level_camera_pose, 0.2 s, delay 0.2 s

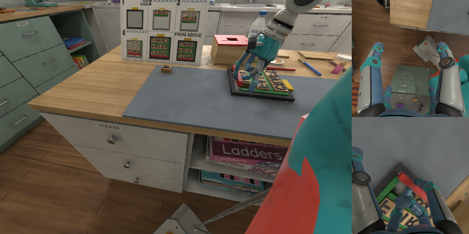R 229 215 411, -28 96 6, 20 -1 98, 68, tips 0 -98 105, 18 0 127, 0 -17 79, -3 0 121. L -322 -266 182, 0 100 0, 74 0 67, 126, tips 0 73 123, 73 0 123, 0 -73 123, -73 0 123. Base. Head -42 45. Camera 274, 0 71 71, 100 0 0
R557554353472596506520499598068t500500500i500500500m500500500r500500500 L420434295500600500574500567126t500500500i500500500m500500500r500500500 B500500500 E500500

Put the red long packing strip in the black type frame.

R558557353472596506520499598068t500501500i485500494r512500492
